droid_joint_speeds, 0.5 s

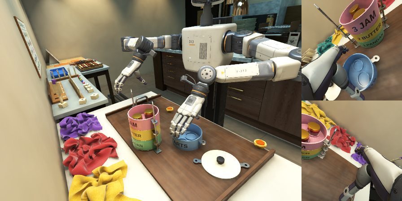R joints 96 30 -89 103 59 -87 82, 592 -84 197, 0 -1 -100, 99 -16 0, 96, tips 15 -30 112, 21 123 113, 4 123 114, -12 124 110, -29 119 91. L joints 78 57 -87 113 49 -64 60, 562 221 84, 0 0 -100, -100 8 0, 96, tips 15 31 112, 21 -124 112, 4 -124 114, -12 -125 110, -29 -120 89. Torso joints 648. Base. Camera 1019 556 488, -58 -69 -43, -73 68 -10

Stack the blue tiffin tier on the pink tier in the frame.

[-0.03, 0.13, 0.00, 0.12, -0.03, 0.01, 0.00, 0.00, 0.000, 0.000, 0.000, 0.000, 0.000, 0.000, 0.000, 0.000, 0.000, 0.000, 0.000, 0.000, 0.000, 0.000, 0.000, 0.00, 0.00, 0.00, 0.00, 0.00, 0.00, 0.00, 0.00, 0.000, 0.000, 0.000, 0.000, 0.000, 0.000, 0.000, 0.000, 0.000, 0.000, 0.000, 0.000, 0.000, 0.000, 0.000, 0.000, 0.000, 0.000, 0.000]
